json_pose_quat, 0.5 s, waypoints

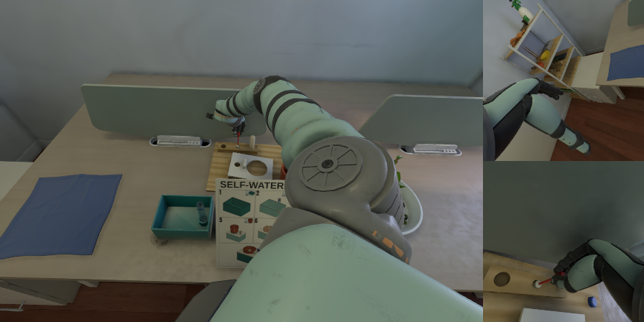R 473 -631 863, 1 0 -100, 8 -100 0, 4, tips 13 29 104, 18 44 105, 3 48 105. L 385 410 1393, 0 0 -100, -100 0 0, 81, tips 13 10 103, 18 -89 104, 3 -90 105. Base. Head -54 48. Camera 55 -64 1484, 38 -54 -75, -81 -59 3
{"right": {"position": [0.473, -0.631, 0.863], "rotation": [0.000, -0.999, -0.040, -0.003], "gripper": 0.004, "thumb": [0.013, 0.029, 0.104], "index": [0.018, 0.044, 0.105], "middle": [0.003, 0.048, 0.105]}, "left": {"position": [0.385, 0.410, 1.393], "rotation": [0.002, -0.706, 0.708, 0.001], "gripper": 0.081, "thumb": [0.013, 0.010, 0.103], "index": [0.018, -0.089, 0.104], "middle": [0.003, -0.090, 0.105]}, "base": [0.000, 0.000, 0.000], "head": [-0.937, 0.831]}

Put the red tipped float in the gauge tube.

{"right": {"position": [0.473, -0.631, 0.923], "rotation": [-0.002, -0.999, -0.037, 0.000], "gripper": 0.000, "thumb": [0.014, 0.042, 0.100], "index": [0.017, 0.037, 0.102], "middle": [0.004, 0.042, 0.103]}, "left": {"rotation": [0.000, -0.707, 0.707, 0.000]}, "base": [0.000, 0.000, 0.001], "head": [-0.934, 0.831]}
